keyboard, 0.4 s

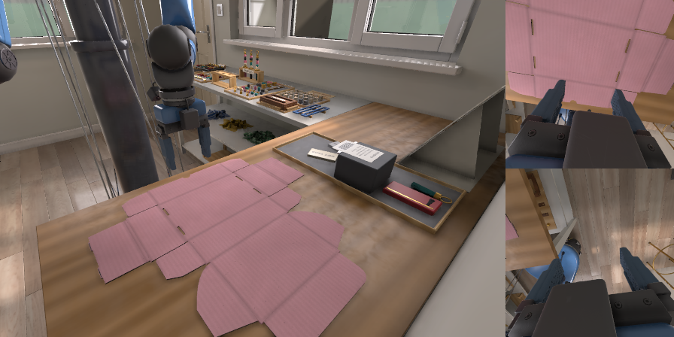R -524 232 248, 0 100 0, -77 0 -64, 94. L -144 274 493, 4 100 -4, -77 0 -64, 77. Base. Camera 1158, 0 53 85, 100 0 0

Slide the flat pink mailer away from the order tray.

L> d40 f74 s10 k3 q1 l2 x37 B 0 1 0.0
